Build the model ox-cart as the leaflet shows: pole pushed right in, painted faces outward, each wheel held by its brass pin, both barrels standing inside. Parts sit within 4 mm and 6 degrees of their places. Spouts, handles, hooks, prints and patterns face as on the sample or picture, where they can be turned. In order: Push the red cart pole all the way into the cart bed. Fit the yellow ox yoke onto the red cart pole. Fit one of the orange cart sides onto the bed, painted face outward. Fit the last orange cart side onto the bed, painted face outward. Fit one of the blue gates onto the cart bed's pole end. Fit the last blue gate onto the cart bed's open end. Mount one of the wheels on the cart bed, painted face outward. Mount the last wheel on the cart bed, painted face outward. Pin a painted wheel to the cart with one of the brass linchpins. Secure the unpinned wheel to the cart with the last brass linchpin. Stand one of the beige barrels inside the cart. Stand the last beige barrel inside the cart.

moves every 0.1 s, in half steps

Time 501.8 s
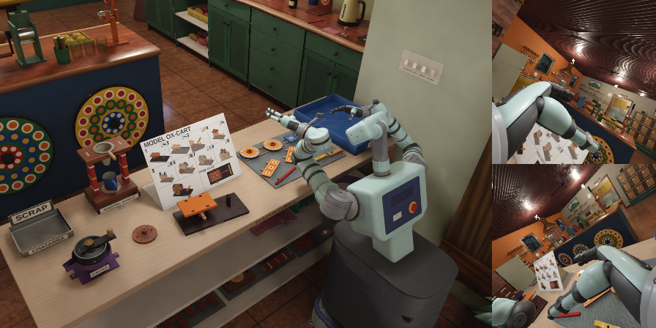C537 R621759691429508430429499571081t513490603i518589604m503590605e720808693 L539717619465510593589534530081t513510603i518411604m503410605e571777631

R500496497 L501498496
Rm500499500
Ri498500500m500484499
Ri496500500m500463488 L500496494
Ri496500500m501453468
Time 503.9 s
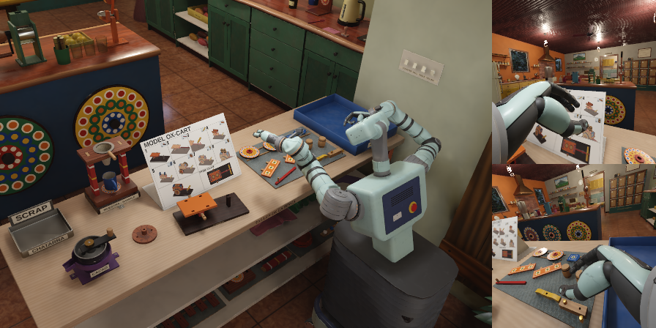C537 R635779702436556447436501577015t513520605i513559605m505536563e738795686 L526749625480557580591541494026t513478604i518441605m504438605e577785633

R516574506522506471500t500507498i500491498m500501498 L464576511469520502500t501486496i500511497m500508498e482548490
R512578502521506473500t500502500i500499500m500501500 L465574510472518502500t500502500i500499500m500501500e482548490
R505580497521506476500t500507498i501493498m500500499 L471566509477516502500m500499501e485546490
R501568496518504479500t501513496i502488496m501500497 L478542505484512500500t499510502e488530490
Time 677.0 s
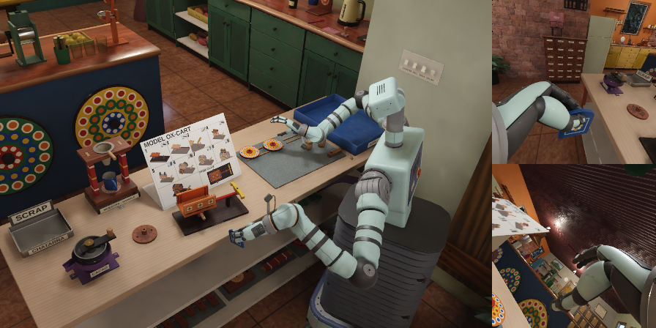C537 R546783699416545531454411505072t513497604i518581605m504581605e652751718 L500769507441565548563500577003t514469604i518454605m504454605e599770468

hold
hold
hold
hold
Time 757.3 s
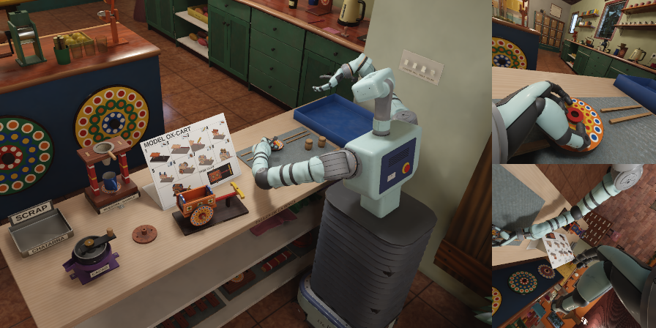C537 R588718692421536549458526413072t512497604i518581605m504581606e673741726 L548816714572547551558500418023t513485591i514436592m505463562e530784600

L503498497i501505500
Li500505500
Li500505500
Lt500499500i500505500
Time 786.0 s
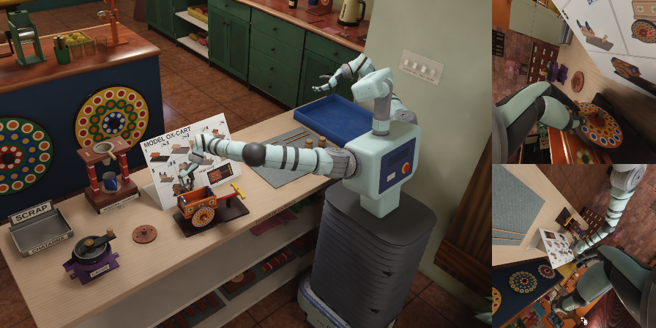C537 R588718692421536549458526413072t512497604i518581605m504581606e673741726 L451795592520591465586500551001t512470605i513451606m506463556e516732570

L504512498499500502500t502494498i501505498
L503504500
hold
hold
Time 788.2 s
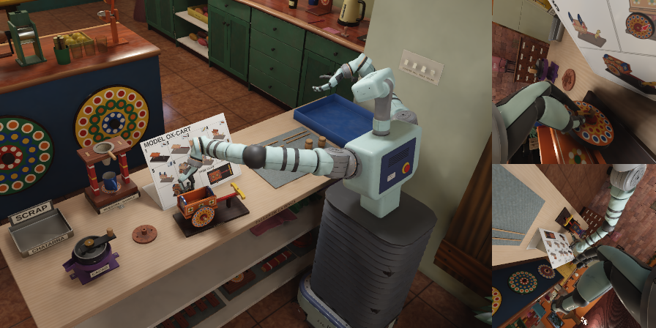C537 R588718692421536549458526413072t512497604i518581605m504581606e673741726 L452798592526593473586490550000t513470604i513451605m506463556e516733569

hold
hold
L503492500
L503486500
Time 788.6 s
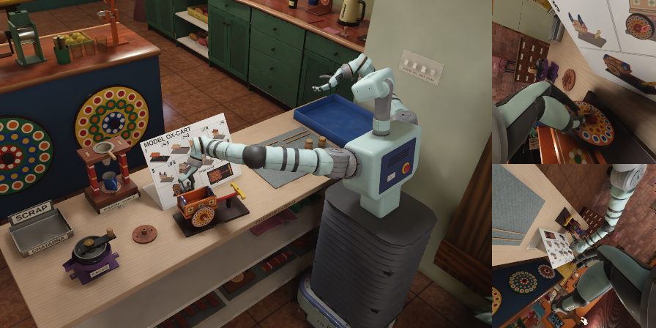C537 R588718692421536549458526413072t512497604i518581605m504581606e673741726 L451798592526593473586490550000t513470604i513451605m506463556e516733569

L504484498
L504486498
L503490500
hold
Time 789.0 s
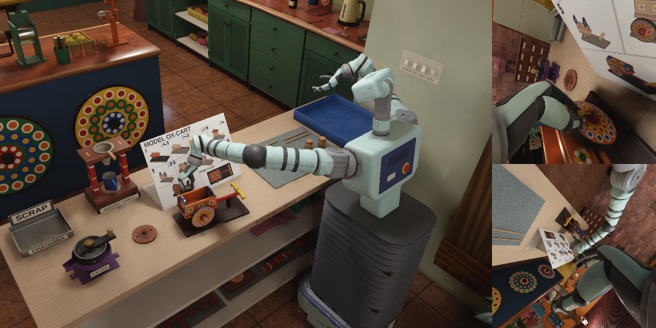C537 R588718692421536549458526413072t512497604i518581605m504581606e673741726 L451796592526593473586490550000t513470604i513451605m506463556e516732568

hold
hold
L506500500499500504500
L507502501496500507500
L504504501498500506500
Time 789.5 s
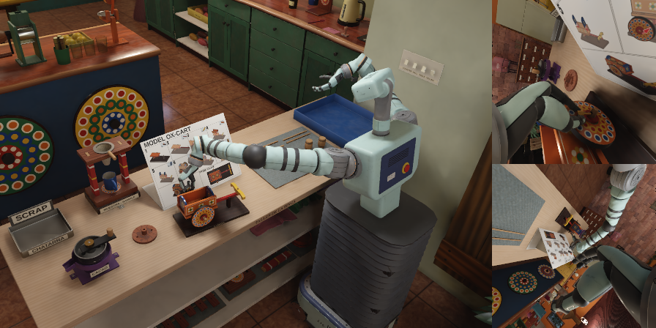C537 R588718692421536549458526413072t512497604i518581605m504581606e673741726 L452797592524593472586493551000t513470604i513451605m506463556e516732568

L503504500
L503506500
L503504500
L504502498
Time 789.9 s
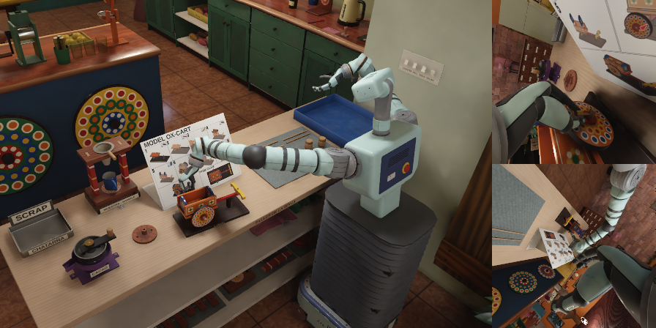C537 R588718692421536549458526413072t512497604i518581605m504581606e673741726 L452798592523593472586494551000t512470604i513451605m506463556e516733568

hold
hold
hold
L502492501
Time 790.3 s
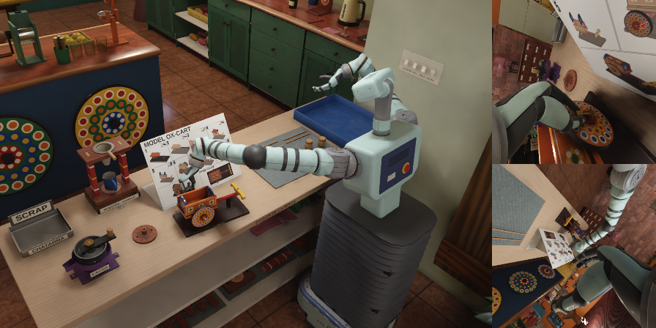C537 R588718692421536549458526413072t512497604i518581605m504581606e673741726 L452799592523593472586494551000t512470604i513451605m506463556e516733568

L503486500
L503484500
L503486500
L504490498
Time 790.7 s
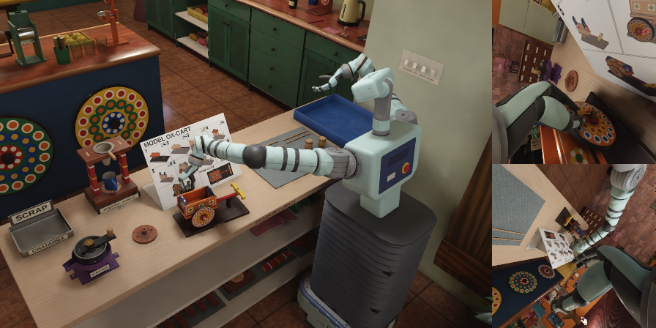C537 R588718692421536549458526413072t512497604i518581605m504581606e673741726 L452797592523593472586494551000t513470604i513451605m506463556e516732568

hold
L503494500
hold
L503496500
L504500498506500500500
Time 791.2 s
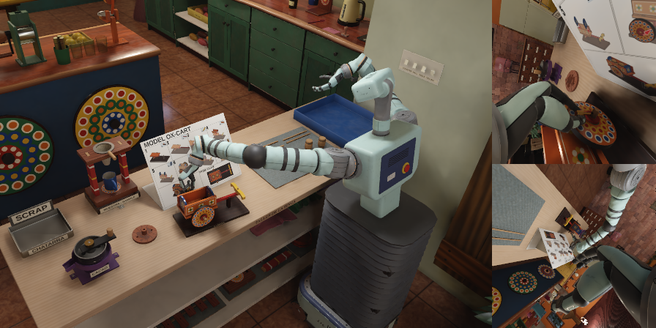C537 R588718692421536549458526413072t512497604i518581605m504581606e673741726 L452796592523593472586494551000t513470604i513451605m506463556e516732568

L504502498510500498500
L503504500507498498500
L503504500
L503506500
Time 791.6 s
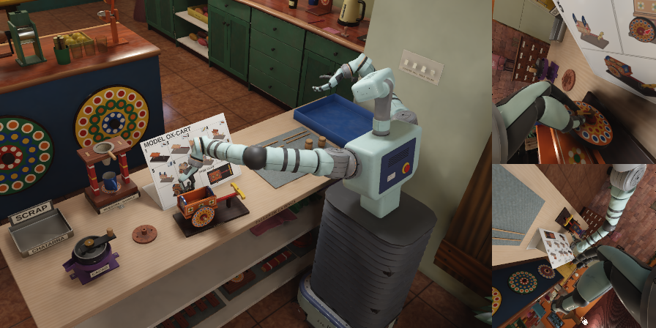C537 R588718692421536549458526413072t512497604i518581605m504581606e673741726 L452798592524594477586491551000t513470604i513451605m506463556e516733567

L503504500
L503500500
hold
hold
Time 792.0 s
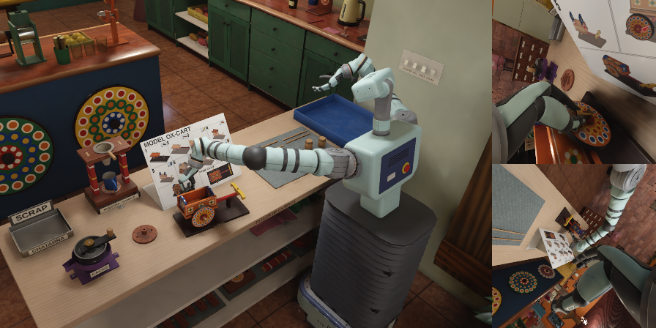C537 R588718692421536549458526413072t512497604i518581605m504581606e673741726 L452799592524594477586491551000t512470604i513451605m506463556e516733567

hold
hold
L504490498
L504484498
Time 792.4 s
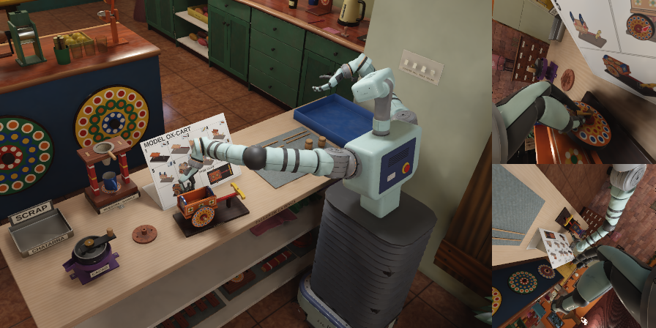C537 R588718692421536549458526413072t512497604i518581605m504581606e673741726 L452799592524594476586491551000t512470604i513451605m506463556e516733567

L503482500
L503486500
L503490500t502495499i501506498
hold
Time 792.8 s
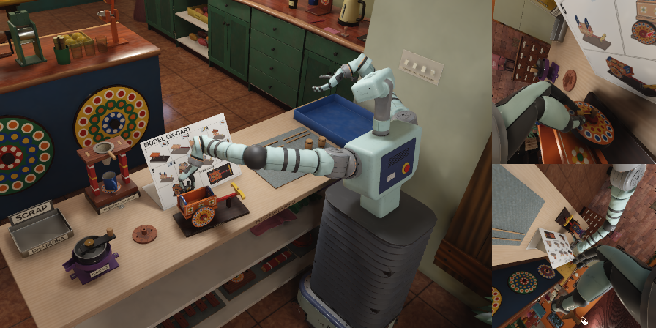C537 R588718692421536549458526413072t512497604i518581605m504581606e673741726 L452796592524594477586491551000t513470604i513451605m506463556e517732566

hold
hold
L503500500486502501500
L503504500475502502500
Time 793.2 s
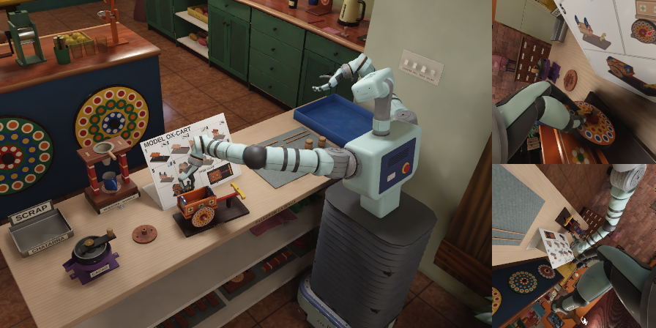C537 R588718692421536549458526413072t512497604i518581605m504581606e673741726 L452797592524593472586493551001t514470605i514451605m506463556e516732568

L503502503480500502500
hold
L504500498
L504502495e499498510
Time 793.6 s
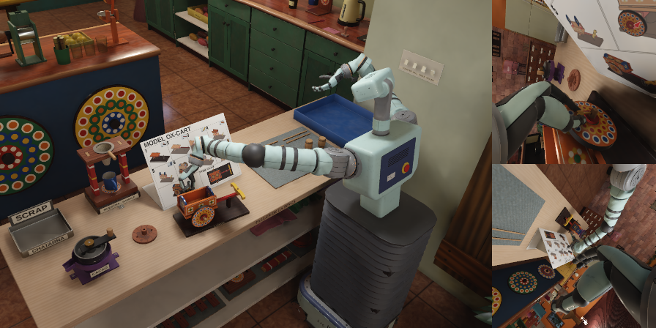C537 R588718692421536549458526413072t512497604i518581605m504581606e673741726 L452798592523590464586498551001t514470605i514451605m506463556e516734571

L504504498
L503504503
hold
L503496500
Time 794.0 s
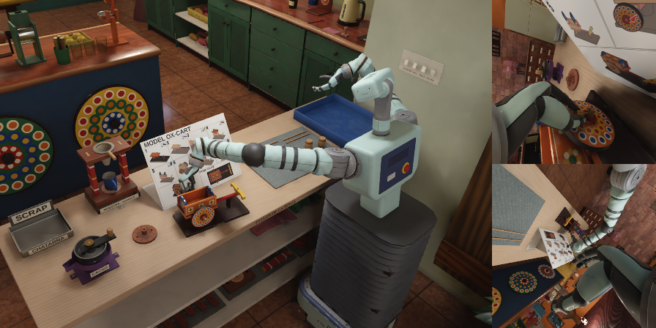C537 R588718692421536549458526413072t512497604i518581605m504581606e673741726 L452799592523590464586498551001t514470605i514451605m506463556e516734572

Lt499494498
hold
L503496500
L503502500503500500500
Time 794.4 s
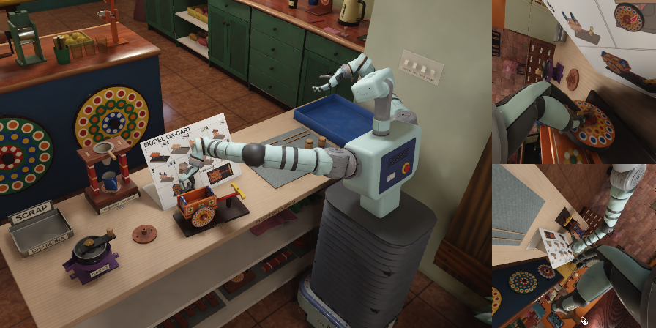C537 R588718692421536549458526413072t512497604i518581605m504581606e673741726 L452799592523591464586498551000t513470604i514451605m506463556e516734572

L504506498504500498500
L503508497505500497500
L503508497507500498500
L504506498506500500500
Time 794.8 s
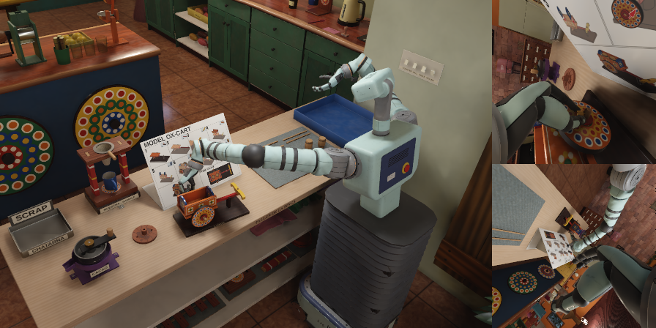C537 R588718692421536549458526413072t512497604i518581605m504581606e673741726 L451802592525592468586494551000t513470604i514451605m506463556e516735571

L506502500
L504502501501500498500
hold
L504502498
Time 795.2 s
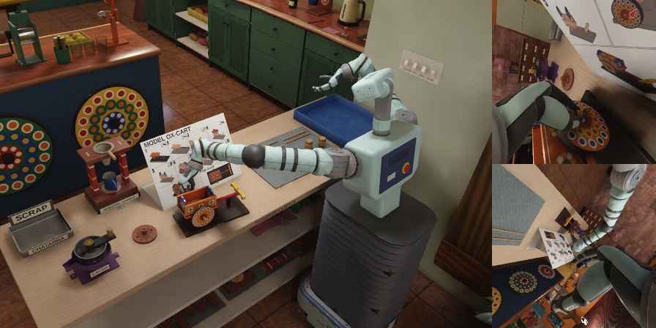C537 R588718692421536549458526413072t512497604i518581605m504581606e673741726 L451802592525592469586493551000t512469604i513450605m506463556e516735571

hold
Lt500496499i500505499
Lt500498500i500501500
Lt499500500i500499500
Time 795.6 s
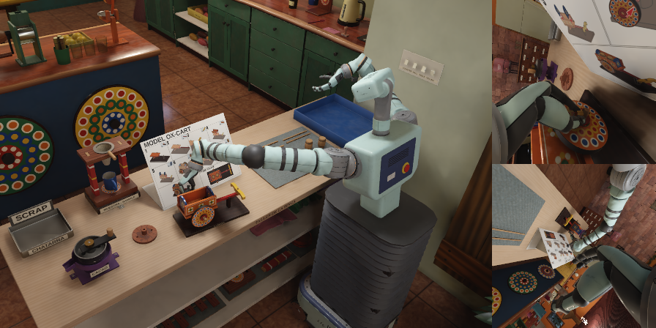C537 R588718692421536549458526413072t512497604i518581605m504581606e673741726 L452803592525592469586493551001t512470604i513451605m506463556e516735571

Lt500501500i500498500
Lt500502500i500497500
Lt500502500i500497500
Lt500503499i500495500
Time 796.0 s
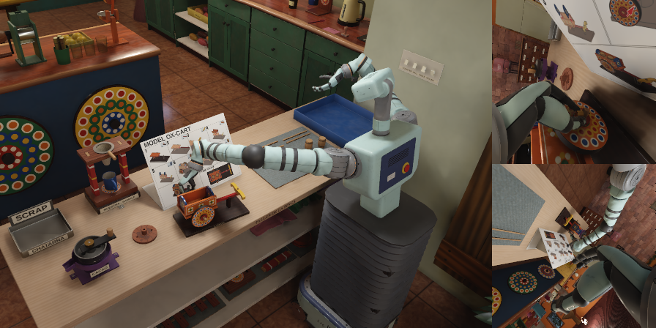C537 R588718692421536549458526413072t512497604i518581605m504581606e673741726 L452803592525592469586493551004t513472605i514449605m506463556e516735571

Li499495500
Lt499503499
Lt500501500i499496500
L503494500i499497501
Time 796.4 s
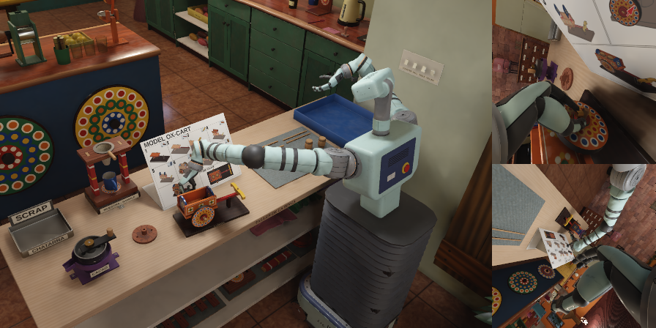C537 R588718692421536549458526413072t512497604i518581605m504581606e673741726 L452803592525592469586493551008t512475604i513445605m506463556e516735571

L499480504t500500501i499499501m500500501
L497466510t500501500i500502500m500499503
L494456513
L495448512t500501500m500499503
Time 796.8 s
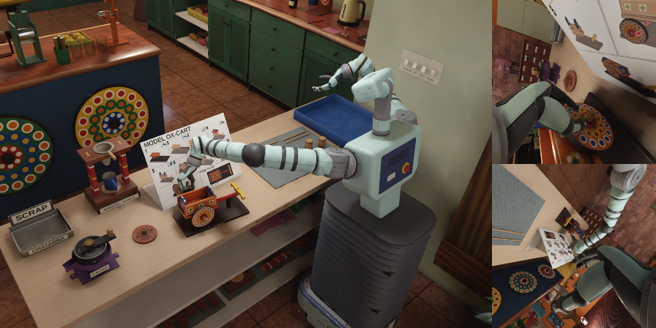C537 R588718692421536549458526413072t512497604i518581605m504581606e673741726 L450797593525592469586493551009t512475604i513445605m506463558e516734573

L498430506
L502414501m500500502
L504418498
L504432498
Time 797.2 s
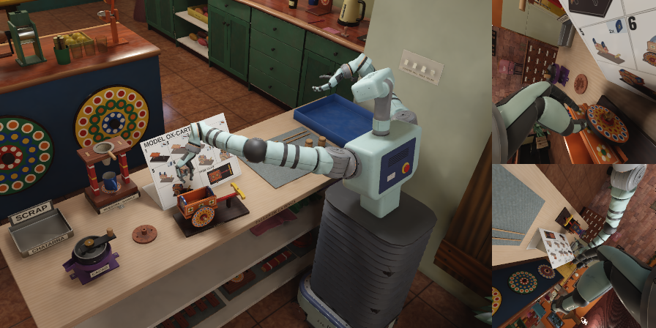C537 R588718692421536549458526413072t512497604i518581605m504581606e673741726 L449781594525592470586493551010t512476604i513445605m506462560e517728572

L503454500m500500501
L503474500
hold
Lm500501501
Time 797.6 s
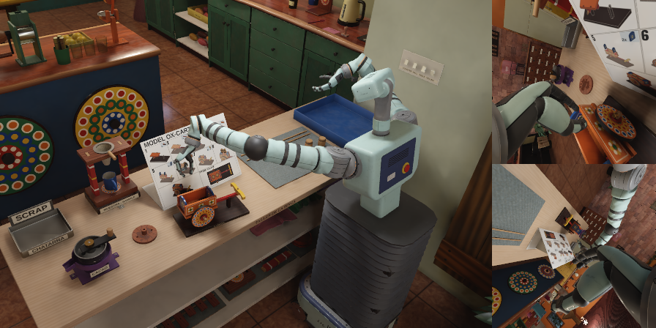C537 R588718692421536549458526413072t512497604i518581605m504581606e673741726 L449775594525592469586493551009t512476604i513445605m506463561e517726572

hold
hold
B499502501
B498510506
B495520513
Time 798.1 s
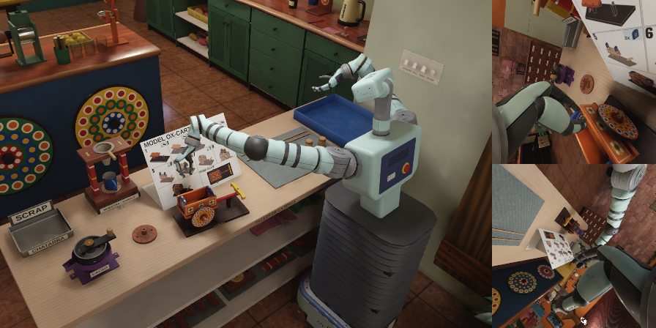C537 R587718691420536548458525413072t512497604i518581605m504581606e671741725 L449774592525592469586494551009t512476604i513445605m506463562e516726569

B492530520
B490540526
B488548531
B485553535
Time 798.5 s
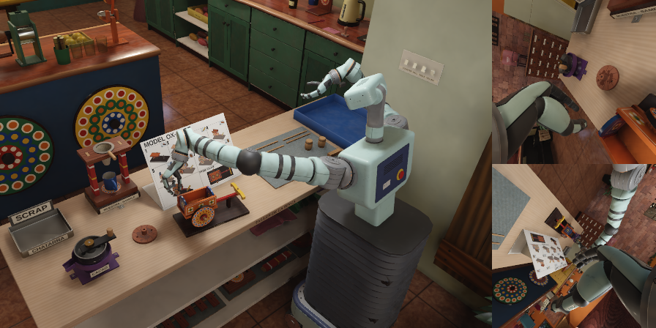C537 R569718671417536542465525410072t512497604i518581605m504581606e650740712 L439775562528592471581493558009t512476604i513445605m506463562e509726545

B484558538
L506494500 B483562541
B483563542
B483562541
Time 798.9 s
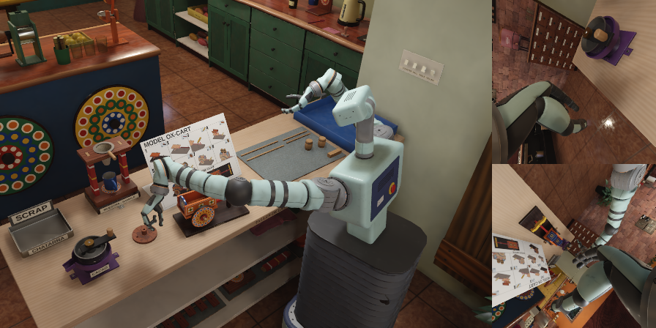C537 R548718642413536533475525406072t512497604i518581605m504581606e621741688 L431775519531592475575493566009t512476604i513445605m506463562e501726505

B483560539
B484556537
B486550533
B489543528
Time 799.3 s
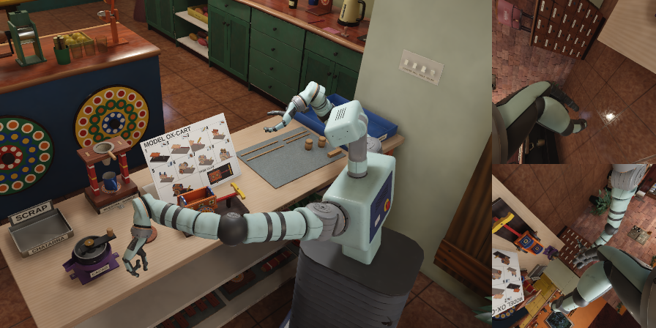C537 R527718602409536521488526404072t512497604i518581605m504581606e597741663 L426775466534592479565493575009t512476604i513445605m506463562e498726467

B491534523
B494525517
B496515510
hold
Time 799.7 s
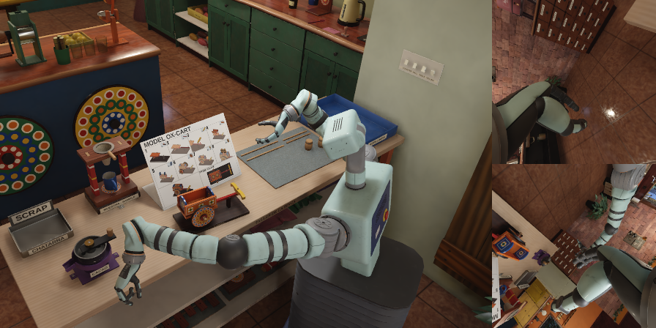C537 R519718586408536516493526404072t512497604i518581605m504581606e586741650 L426775444535592481561493579009t512476604i513445605m506463562e498726449

hold
hold
hold
hold
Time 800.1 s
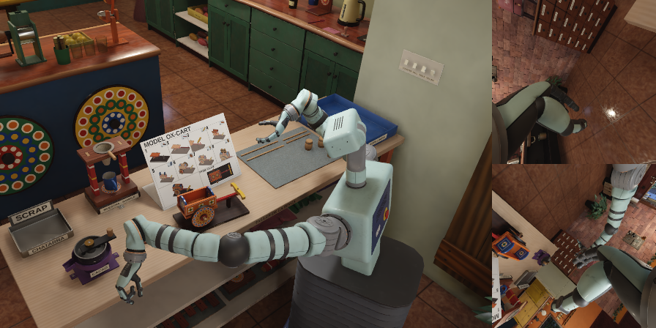C537 R520718587408536516493525404072t512497604i518581605m504581606e586741650 L427774445535592481561493579009t512476604i513445605m506463562e498726449

hold
hold
hold
hold
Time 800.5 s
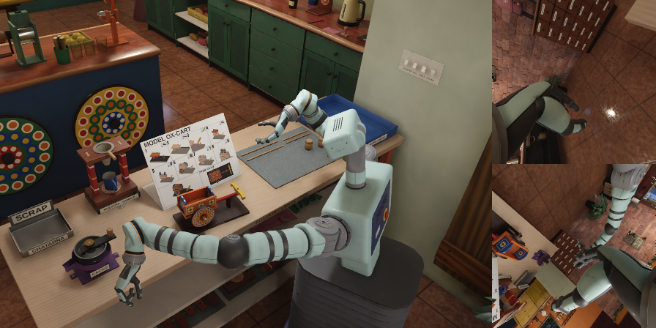C537 R519718586408536516493526404072t512497604i518581605m504581606e586741649 L426775444535592481561493579009t512476604i513445605m506463562e498726449

hold
hold
Rt500499500i499501500m500493499
Rt501497500i498504500m500475491
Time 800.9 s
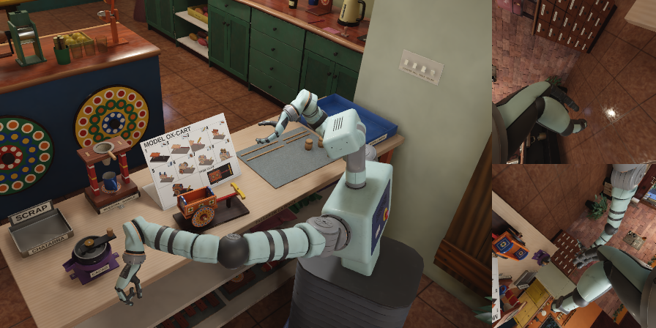C537 R520718586408536516493526404071t512497604i517582605m504580605e586741649 L426775445535592481561493579009t512476604i513445605m506463562e498726449

Rt500494499i496506499m501460473
Rt500494499i496506499m501465463
Rm502481470
hold
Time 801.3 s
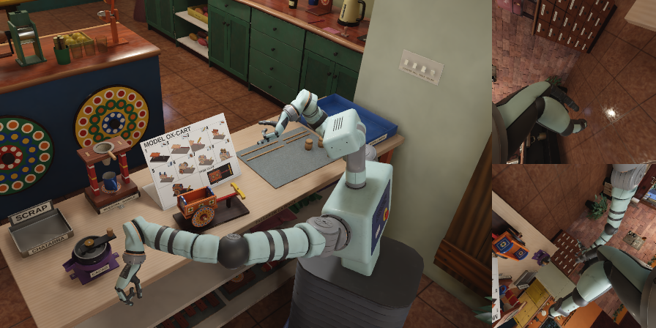C537 R520718586408536516493526404060t512491603i513589604m505538570e586741649 L427775445535592481561493579009t512476604i513445605m506463562e498726449

Rm500498494
Rm500499495
R509496502t501507501i500496501
R522488505497504497500t501511497i500491500m500500498
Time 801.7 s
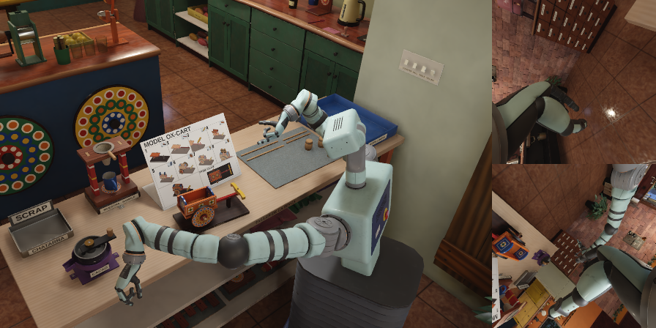C537 R520718586408536516493526404058t512491603i513588604m505536563e586741650 L426775445535592481561493579009t512476604i513445605m506463562e498726449

R540486515492508494500t500515491i500488494
R561500533489512491500t500514487i500486487
R576518549486516488500t500511490i500489488
R580528558486518485500t500511494i500490492
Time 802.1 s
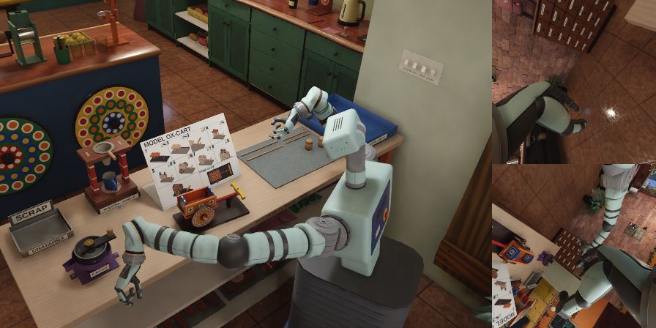C537 R530718592411542521487520403034t513508594i513572596m505536562e600739655 L426775444535592481561493579009t512476604i513445605m506463562e498726449

R578536559485518484500t501510498i501490498e607526523
R576540559485518484500t500506499i501489500e609536514
R572544561485518484500i501495500e607544504
R572544561485520484500t500502500i500495500e598554497
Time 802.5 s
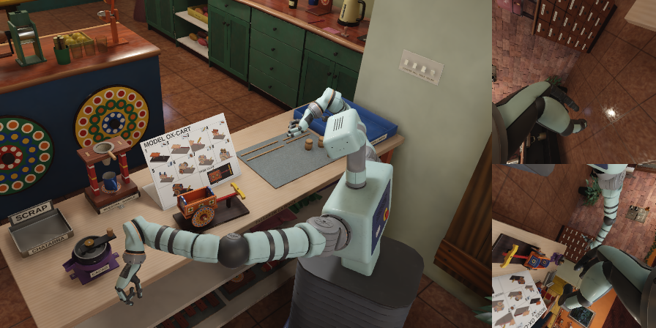C537 R548728606421555527474509404017t513518591i514559592m505536562e624746659 L427775445535592481561493579009t512476604i513445605m506463562e498726449

R572546561485520484500i500499499e583564489
R569548561487518484500t500498500i501496499m500500499e572570483
R569548561486518483500t500501500i500499500m500501500e566570478
R570548563485520484500t500500499e563566469
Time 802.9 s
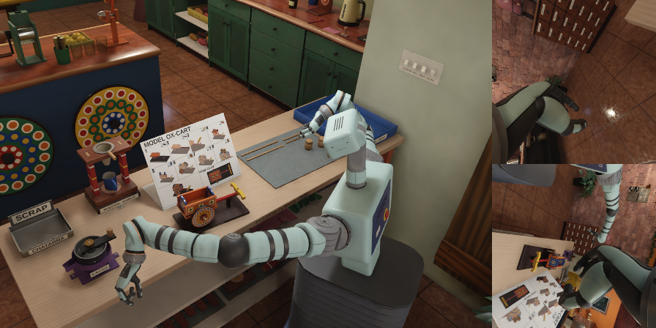C537 R564739620432566530462502408016t513518591i515556591m505536562e641762655 L427775445535592481561493579009t512476604i513445605m506463562e498726449

R570548563485520484500t500504499i500498499m500500499e564564465
R569548561486520483500t501503500i500499500m500500501e564554462
R569550561487520484500t500501500i500498500m500499500
R569550561486520485500i500501501m500500501
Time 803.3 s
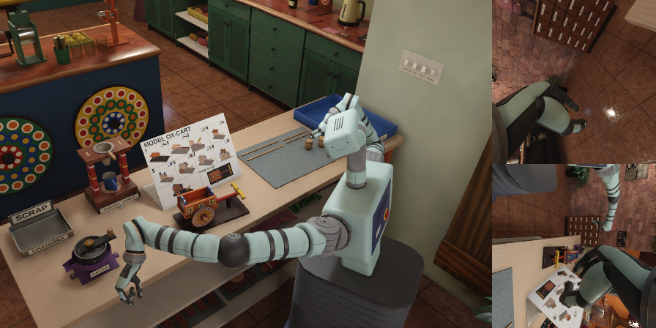C537 R579751633444577531449497414012t514521590i514555591m505537562e655775646 L427775445535592481561493579009t512476604i513445605m506463562e498726449

R569550561485520484500t500501500
R567552563486520483500i500501500
R567552563487518484500e545522460
R567552560486518485500e538518462
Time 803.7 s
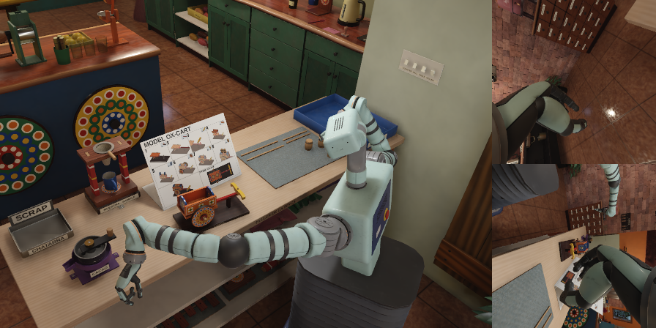C537 R594763647456585528437494423012t514522590i515556592m505537563e667782636 L427775445535592481561493579009t512476604i513445605m506463562e498726449

R566554561486520485500e535510465
R567554563487518484500e532504469
R569554561486518485500e526500475
R567554560486518485500e521498481
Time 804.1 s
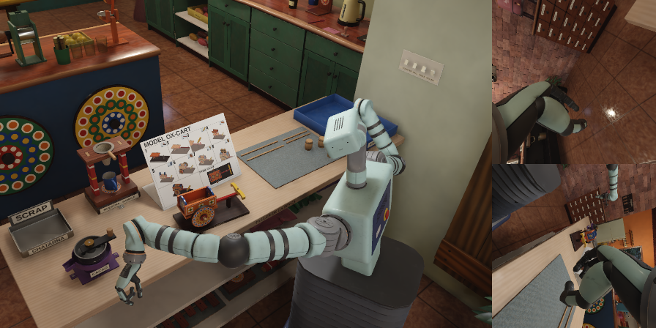C537 R609775660469592523427492432011t514522590i515556592m505537563e674783629 L427775445535592481561493579009t512476604i513445605m506463562e498726449

R566556561487518484500e515498486
R566556561489518485500
R566558559488516487500e515488495
R566560559488516487500e513484500
